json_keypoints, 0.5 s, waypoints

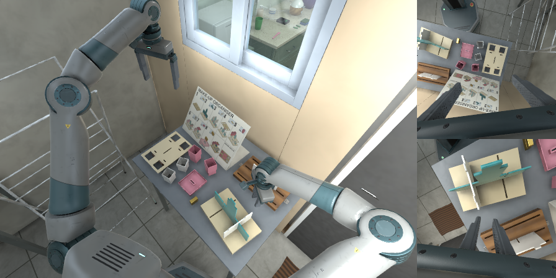R 540 -192 168, 0 0 -100, 82 57 0, 30. L 677 302 549, 0 0 -100, 0 100 0, 128. Base. Camera 111 -179 1088, 55 27 -79, 43 -91 -2
{"right": {"points": [540.1, -192.0, 287.5, 519.2, -205.9, 167.5, 560.1, -177.2, 167.5]}, "left": {"points": [677.3, 302.0, 669.4, 676.9, 376.0, 549.4, 677.0, 228.0, 549.4]}, "base": [0.0, 0.0, 0.000]}

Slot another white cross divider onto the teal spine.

{"right": {"points": [668.3, -225.8, 281.5, 642.6, -224.4, 161.6, 693.0, -226.2, 161.4]}, "left": {"points": [677.6, 301.7, 669.4, 677.1, 375.6, 549.4, 677.3, 227.6, 549.5]}, "base": [-0.2, -0.3, 0.000]}
